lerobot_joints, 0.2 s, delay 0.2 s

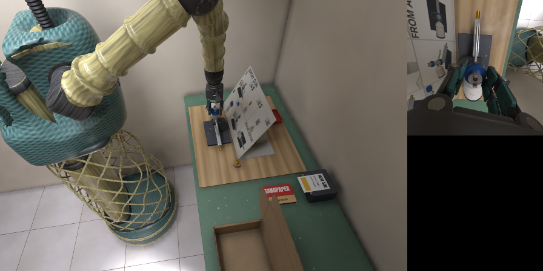R joints 129 15 25 121 -69 -32 5, 604 -109 191, 0 0 -100, -91 41 0, 42. Torso joints 835. Base. Camera 319 -926 1014, 16 63 -76, 95 -32 -6
{"j1.pos": 129.0, "j2.pos": 15.4, "j3.pos": 25.5, "j4.pos": 121.2, "j5.pos": -68.5, "j6.pos": -31.6, "j7.pos": 4.6, "grip.pos": 37, "t1.pos": 835.2, "forward.pos": 0.0, "left.pos": 0.0, "turn_left.pos": 0.0}

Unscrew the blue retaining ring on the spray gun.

{"j1.pos": 125.3, "j2.pos": 21.7, "j3.pos": 31.1, "j4.pos": 121.2, "j5.pos": -75.3, "j6.pos": -39.0, "j7.pos": -40.1, "grip.pos": 30, "t1.pos": 836.5, "forward.pos": 0.0, "left.pos": 0.0, "turn_left.pos": 0.0}
